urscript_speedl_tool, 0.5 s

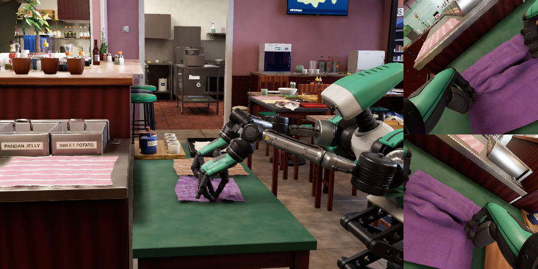R 26 418 1477, -2 100 -10, -100 -2 -1, 5, tips 11 37 121, 21 44 123, 4 68 123, -12 53 120, -28 86 110. L 35 417 1294, -4 100 7, 100 4 2, 0, tips 12 -36 121, 20 -41 122, 4 -49 123, -12 -47 122, -28 -88 109. Base. Camera 432, 0 18 98, 100 -2 0

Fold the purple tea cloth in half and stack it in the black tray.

speedl(in_tool([0.001, 0.001, -0.020, 0.00, 0.00, 0.00]), a=5) # right
rq_move(255) # right
set_thumb([0.000, 0.000, 0.000]) # right
set_index([0.000, 0.000, 0.000]) # right
set_middle([0.000, -0.002, -0.002]) # right
set_ring([0.000, -0.004, 0.000]) # right
set_little([0.000, 0.000, 0.000]) # right
speedl(in_tool([0.001, -0.001, -0.019, 0.00, 0.00, 0.00]), a=5) # left
rq_move(255) # left
set_thumb([0.000, -0.003, -0.002]) # left
set_index([0.000, 0.000, 0.000]) # left
set_middle([-0.001, 0.003, -0.002]) # left
set_ring([0.000, 0.000, 0.000]) # left
set_little([0.000, 0.000, 0.000]) # left
set_base([0.000, 0.000, 0.000])
